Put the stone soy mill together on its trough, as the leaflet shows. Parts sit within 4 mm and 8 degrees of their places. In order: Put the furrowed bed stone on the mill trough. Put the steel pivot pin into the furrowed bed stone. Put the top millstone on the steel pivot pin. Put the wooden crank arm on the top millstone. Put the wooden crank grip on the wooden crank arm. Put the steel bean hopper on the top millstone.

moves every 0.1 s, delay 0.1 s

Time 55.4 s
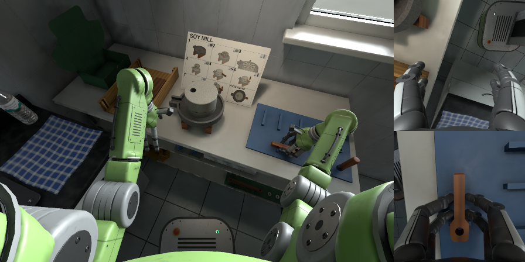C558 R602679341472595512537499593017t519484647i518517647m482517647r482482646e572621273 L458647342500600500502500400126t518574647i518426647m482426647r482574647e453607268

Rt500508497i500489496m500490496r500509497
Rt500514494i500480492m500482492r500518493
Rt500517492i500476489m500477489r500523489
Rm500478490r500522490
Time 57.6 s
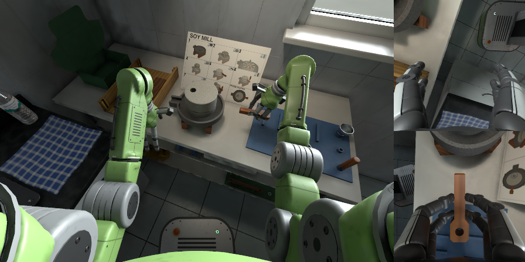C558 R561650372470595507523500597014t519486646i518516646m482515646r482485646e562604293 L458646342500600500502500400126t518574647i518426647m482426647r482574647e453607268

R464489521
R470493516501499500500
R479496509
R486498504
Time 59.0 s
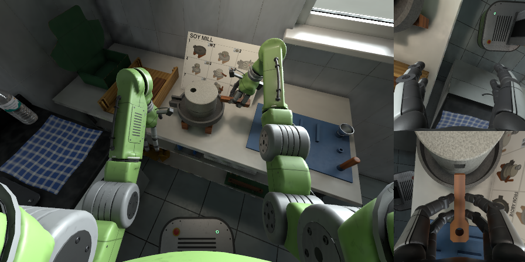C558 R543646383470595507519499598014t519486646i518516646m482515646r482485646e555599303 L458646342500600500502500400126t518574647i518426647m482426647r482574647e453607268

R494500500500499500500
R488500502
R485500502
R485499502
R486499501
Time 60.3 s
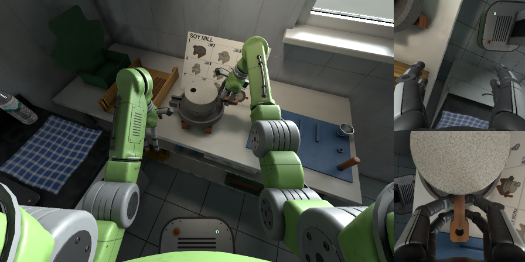C558 R530646386470595506519500598014t519486646i518516646m482515646r482485646e549597305 L458646342500600500502500400126t518574647i518426647m482426647r482574647e453607268

hold
hold
R499499499
hold
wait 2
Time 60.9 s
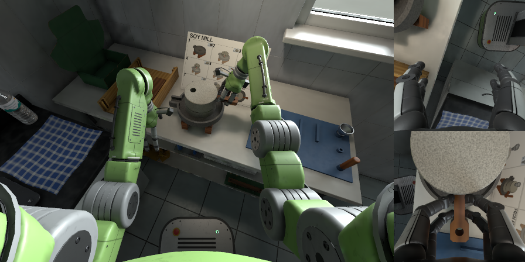C558 R530646386469595506519500598014t519486646i518516646m482515646r482485646e549597305 L458646342500600500502500400126t518574647i518426647m482426647r482574647e453607268

Rt500513495i500481492m500481492r500519492
Rt500506498i500492497m500492497r500508497
Rt500499500i500501500m500501500r500499500
hold
Rt500499500i500502500m500502500r500499500
Rt500498500i500502500m500502500r500498500
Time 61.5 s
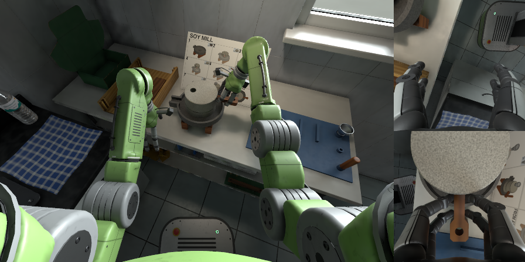C558 R530646386469595506519500598017t519484647i518517646m482517646r482482646e549597305 L458646342500600500502500400126t518574647i518426647m482426647r482574647e453607268

Rt500495500i500505501m500504500r500496500
Rt500492500i500509501m500506500r500494500
Rt500494500i500510501
Ri500508500
Ri500504500m500502500
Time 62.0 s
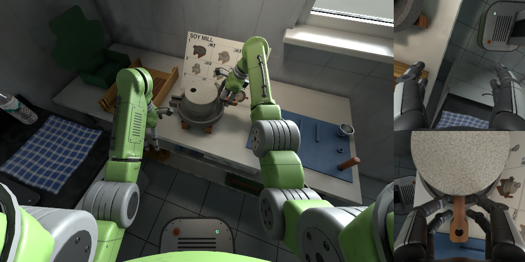C558 R529646386469595506519500598032t519476647i518524647m482522646r482477646e550597305 L459647342500600500502500400126t518574647i518426647m482426647r482574647e453607268

R501491498t500494500i500505500m500507500r500493500
R503480498t500491500i500506500m500510500r500491500
R515473496500502500500i500505500m500508500
R529473493500505500500
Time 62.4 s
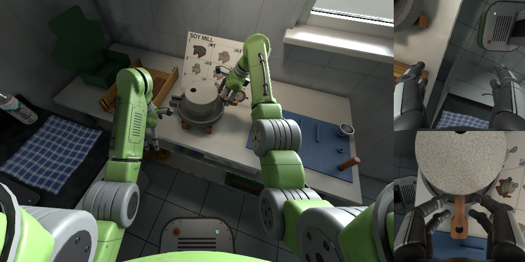C558 R530642385469595506519500598043t519471647i518530647m482528646r482471647e550595305 L459647342500600500502500400126t518574647i518426647m482426647r482574647e453607268

R541480490501510500500i500501500
R547489488502514500500
R545496487502517501500
R540499488502519501500
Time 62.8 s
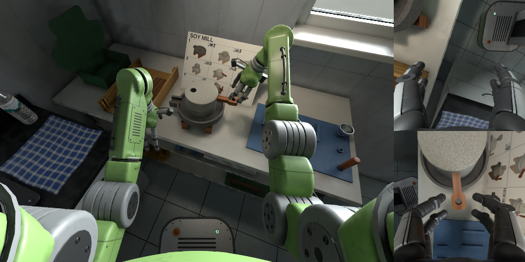C558 R545634382470595512531498595050t519467647i518533646m482533646r482467647e556593300 L459647342500600500502500400126t518574647i518426647m482426647r482574647e453607268

R537502488502519500500
R536502487502519500500e510512483
R535503486502519501500e509512483
R535503486502519501500e508510483
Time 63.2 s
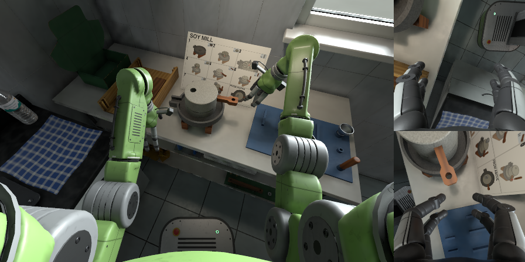C558 R561634378474594523556495583050t519467647i518533646m482533646r482467647e561597292 L458646342500600500502500400126t518574647i518426647m482426647r482574647e453607268

R535502486502518500500e507508483
R535502484502518500500e506508483
R534503484502519500500e506513485 Le500500501
R534503483502519500500e505515486
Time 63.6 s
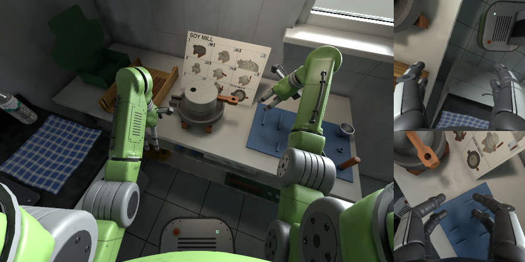C558 R576635373480593532576494565050t519467647i518533646m482533646r482467647e564601284 L458646342500600500502500400126t518574647i518426647m482426647r482574647e453607268

R533503483502519500500e504513486 Le500500501
R533503482502519500500e503509485
R533502481502519500500e503508486
R533502481502519501500e503512488 Le500500501
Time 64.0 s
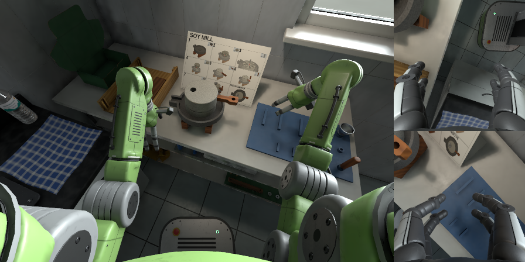C558 R591637366489592539591493542050t519467647i518533646m482533646r482467647e566606277 L458646342500600500502500400126t518574647i518426647m482426647r482574647e453607268

R532502480502519501500e503512488
R531503480502519500500e501509488
R530503479502519500500e500508487 Le500500501
R530502479502519500500
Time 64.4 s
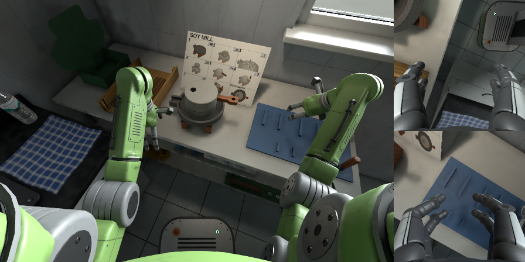C558 R605638359499590543599494515050t519467647i518533646m482533646r482467647e566610271 L458646342500600500502500400126t518574647i518426647m482426647r482574647e453607269

R531502478502519500500
R530503477502519500500
R530503476502519500500
R529503476502519500500
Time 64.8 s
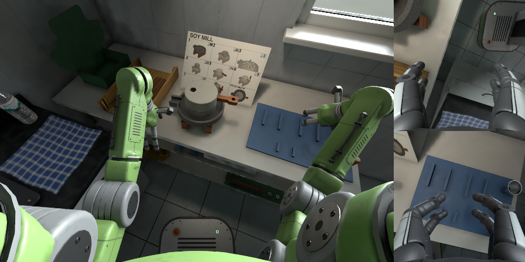C558 R616639351509589545599494491050t519467647i518533646m482533646r482467647e567613266 L458646342500600500502500400126t518574647i518426647m482426647r482574647e453607269

R528502476502519500500
R528502475502519500500
R528502475502519500500
R527502474502519500500
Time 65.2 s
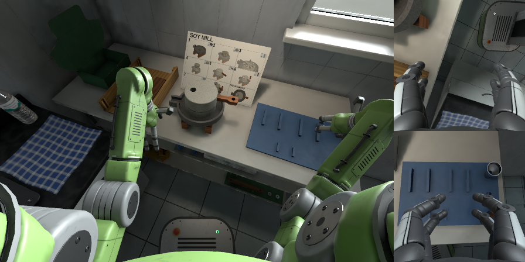C558 R630641340522588543592496461050t519467647i518533646m482533646r482467647e566614262 L458646342500600500502500400126t518574647i518426647m482426647r482574647e453607269

R527503473502519500500
R527504472502519500500
R529506471502518500500
R530508469502516500500
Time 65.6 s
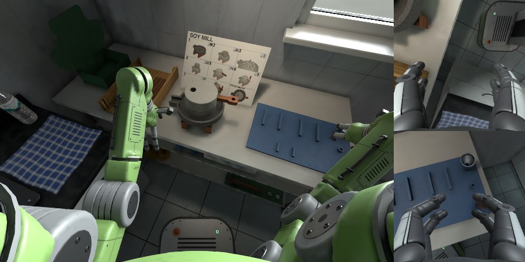C558 R642642329532587538578498438050t519467647i518533646m482533646r482467647e567615260 L458646342500600500502500400126t518574647i518426647m482426647r482574647e453607269

R528512473501511500500
R522514480501506500500
R514514488500503499500
R508512494
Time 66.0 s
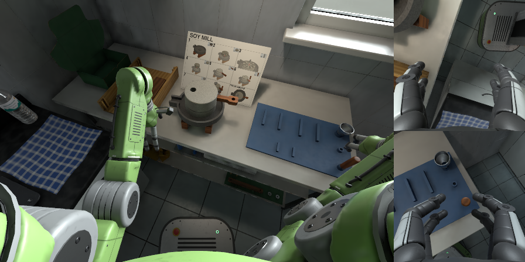C558 R654647319537586534567501426050t519467647i518533646m482533646r482467647e569616258 L458646342500600500502500400126t518574647i518426647m482426647r482574647e453607269

R503506499500501499500
hold
R499499499
hold
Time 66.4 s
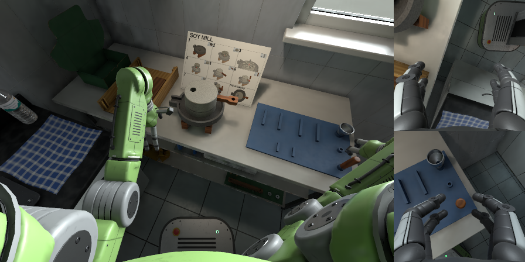C558 R656650318538586534566500425050t519467647i518533646m482533646r482467647e569618258 L458646342500600500502500400126t518574647i518426647m482426647r482574647e453607269

hold
hold
R502508500t500505500i500496500m500496500r500504500
R505517501i500495500m500495500r500505500
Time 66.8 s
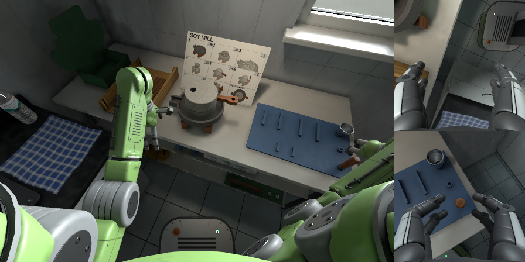C558 R656651318539586534566500425050t519467647i518533647m482533646r482467647e569618258 L458646342500600500502500400126t518574647i518426647m482426647r482574647e453607269

R506526502t500502500i500498500m500498500r500502500
R506528504t500505499i500492499m500492499r500508499
R506527505t500501500i500498500m500499500r500501500
R505524504i500499500
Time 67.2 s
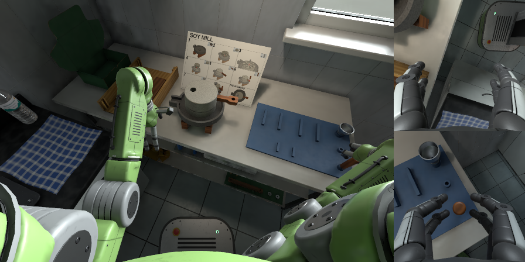C558 R659662319538586533566500425038t519473646i518527646m482527646r482473646e570620258 L458646342500600500502500400126t518574647i518426647m482426647r482574647e453607269

R503517502
R501510501
R500504500
hold
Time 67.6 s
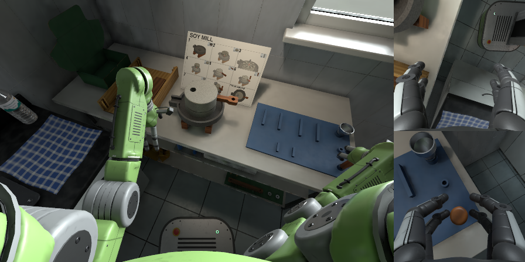C558 R661668320538586533566500425039t519472647i518527646m482528646r482472647e571622259 L458646342500600500502500400126t518574647i518426647m482426647r482574647e453607269

hold
Rt500503500i500498500m500498500r500503500
Rt500506500i500492500m500492500r500508500
Ri500490500m500490500r500510500
Rt500506500i500496500m500495500r500505500
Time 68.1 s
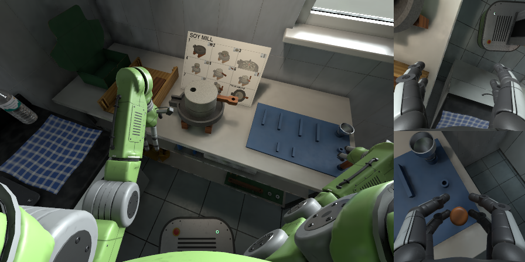C558 R661668321539586534566500425031t519476647i518524646m482524646r482476647e571622259 L458646342500600500502500400126t518574647i518426647m482426647r482574647e453607269

Rt500505500i500496500m500496500r500504500
Rt500503499i500496499m500496499r500504499
Rt500505498i500491497m500491497r500510497
Rt500508497i500487495m500486495r500514495
